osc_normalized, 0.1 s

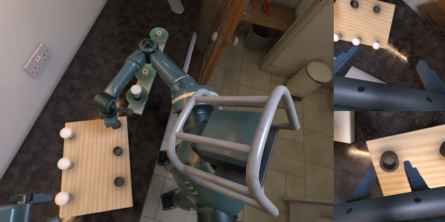R 379 -266 66, 1 0 -100, -5 100 0, 54. L 447 102 476, 0 0 -100, 0 100 0, 110. Base. Camera 227 49 903, -11 -38 -92, -99 12 7

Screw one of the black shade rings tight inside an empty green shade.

[0.000, 0.001, -0.045, 0.000, 0.000, 0.000, 0.02, 0.000, 0.000, 0.000, 0.000, 0.000, 0.000, -1.00, 0.000, 0.000, 0.000]
